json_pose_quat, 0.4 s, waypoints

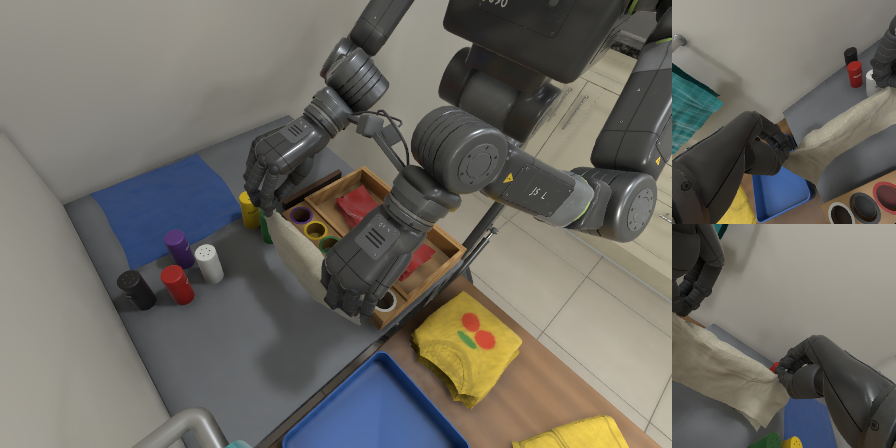R 580 -56 201, 36 -3 -93, 93 -6 36, 0, tips 16 53 119, 22 58 126, 3 56 125, -13 52 122, -27 53 110. L 594 121 199, -2 -1 -100, -100 7 2, 0, tips 16 -53 119, 21 -57 125, 5 -54 124, -13 -51 122, -27 -53 109. Base. Camera 782 243 608, -48 -40 -78, -71 70 8
{"right": {"position": [0.580, -0.056, 0.201], "rotation": [0.136, 0.717, 0.671, 0.126], "gripper": 0.000, "thumb": [0.016, 0.053, 0.119], "index": [0.022, 0.058, 0.126], "middle": [0.003, 0.056, 0.125], "ring": [-0.013, 0.052, 0.122], "little": [-0.027, 0.053, 0.110]}, "left": {"position": [0.594, 0.121, 0.199], "rotation": [0.010, 0.681, -0.732, -0.005], "gripper": 0.000, "thumb": [0.016, -0.053, 0.119], "index": [0.021, -0.057, 0.125], "middle": [0.005, -0.054, 0.124], "ring": [-0.013, -0.051, 0.122], "little": [-0.027, -0.053, 0.109]}, "base": [0.000, 0.000, 0.000]}

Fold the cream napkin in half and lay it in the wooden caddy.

{"right": {"position": [0.523, -0.058, 0.210], "rotation": [0.123, 0.720, 0.673, 0.115], "thumb": [0.019, 0.070, 0.110], "index": [0.020, 0.039, 0.118], "middle": [0.004, 0.048, 0.121]}, "left": {"position": [0.537, 0.120, 0.210], "rotation": [0.024, 0.681, -0.732, -0.014], "thumb": [0.019, -0.069, 0.109], "index": [0.020, -0.039, 0.117], "middle": [0.004, -0.049, 0.120]}}
